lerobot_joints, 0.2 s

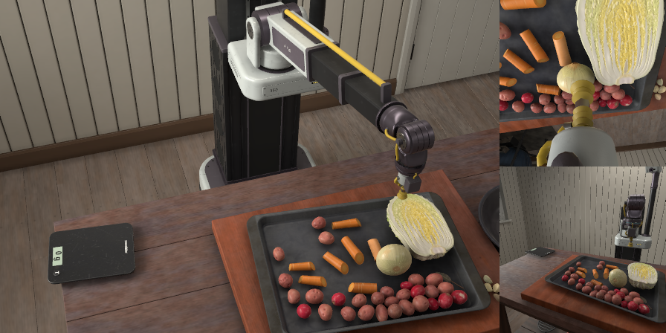R joints -5 104 162 162 0 -104 5, 827 66 222, 0 0 -100, 0 100 0, 40. Torso joints 577. Camera 1825 -601 1482, -68 19 -71, 28 96 0
{"j1.pos": -4.8, "j2.pos": 104.2, "j3.pos": 162.3, "j4.pos": 162.3, "j5.pos": 0.1, "j6.pos": -104.4, "j7.pos": 4.8, "grip.pos": 100, "t1.pos": 577.4}

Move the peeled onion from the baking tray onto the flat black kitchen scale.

{"j1.pos": -3.7, "j2.pos": 102.2, "j3.pos": 180.1, "j4.pos": 180.1, "j5.pos": 0.0, "j6.pos": -102.2, "j7.pos": 3.7, "grip.pos": 100, "t1.pos": 577.4}
